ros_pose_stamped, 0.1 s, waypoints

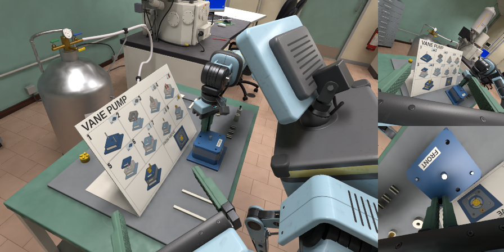R 447 -42 101, 0 0 -100, 50 86 0, 8. L 389 416 331, 71 -68 -16, -62 -72 32, 110. Base. Camera 312 562 588, 25 -74 -62, -92 -38 9
right_pose: {position: {x: 0.4473, y: -0.0418, z: 0.1014}, orientation: {x: 0.262, y: 0.965, z: 0.002, w: 0.000}}
right_gripper: {position: 0.0081}
left_pose: {position: {x: 0.3886, y: 0.4163, z: 0.3308}, orientation: {x: 0.742, y: -0.166, z: 0.555, w: 0.337}}
left_gripper: {position: 0.1100}
base: {forward: 0.0000, left: 0.0000, turn_left: 0.000}

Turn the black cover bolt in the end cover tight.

right_pose: {position: {x: 0.4472, y: -0.0423, z: 0.1021}, orientation: {x: 0.643, y: 0.766, z: 0.002, w: 0.001}}
right_gripper: {position: 0.0005}
left_pose: {position: {x: 0.3885, y: 0.4166, z: 0.3311}, orientation: {x: 0.742, y: -0.165, z: 0.555, w: 0.337}}
base: {forward: 0.0002, left: 0.0004, turn_left: 0.000}
